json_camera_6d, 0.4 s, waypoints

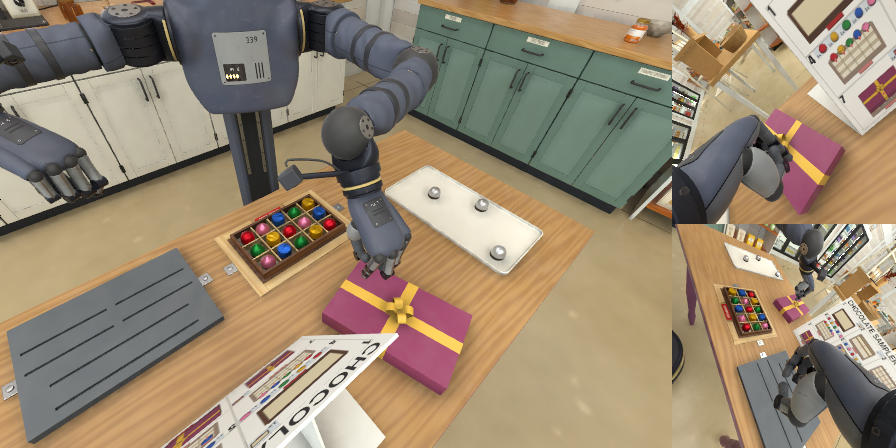R -386 -41 482, -4 69 72, 98 16 -10, 0, tips 17 35 107, 18 58 108, 7 43 74, -10 40 66, -21 39 60. L 51 78 518, -5 69 73, -54 -63 56, 0, tips 21 -44 80, 18 -48 125, 6 -44 75, -10 -40 66, -22 -38 60. Base. Camera 515, 4 -69 -72
{"right": {"position": [-0.386, -0.041, 0.482], "rotation": [0.188, -0.703, 0.686, 0.981, 0.165, -0.100], "gripper": 0.000, "thumb": [0.017, 0.035, 0.107], "index": [0.018, 0.058, 0.108], "middle": [0.007, 0.043, 0.074], "ring": [-0.010, 0.040, 0.066], "little": [-0.021, 0.039, 0.060]}, "left": {"position": [0.051, 0.078, 0.518], "rotation": [-0.840, 0.366, -0.399, -0.540, -0.629, 0.559], "gripper": 0.000, "thumb": [0.021, -0.044, 0.080], "index": [0.018, -0.048, 0.125], "middle": [0.006, -0.044, 0.075], "ring": [-0.010, -0.040, 0.066], "little": [-0.022, -0.038, 0.060]}, "base": [0.000, 0.000, 0.000]}

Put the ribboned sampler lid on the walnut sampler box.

{"right": {"position": [-0.386, -0.042, 0.482], "rotation": [0.185, -0.700, 0.689, 0.982, 0.165, -0.096], "gripper": 0.000, "thumb": [0.017, 0.035, 0.107], "index": [0.018, 0.058, 0.108], "middle": [0.006, 0.044, 0.074], "ring": [-0.010, 0.040, 0.065], "little": [-0.022, 0.040, 0.059]}, "left": {"position": [0.107, 0.118, 0.506], "rotation": [-0.736, 0.465, -0.492, -0.676, -0.550, 0.491], "gripper": 0.000, "thumb": [0.022, -0.044, 0.081], "index": [0.018, -0.048, 0.125], "middle": [0.006, -0.044, 0.075], "ring": [-0.010, -0.040, 0.066], "little": [-0.022, -0.038, 0.060]}, "base": [0.000, 0.000, 0.000]}
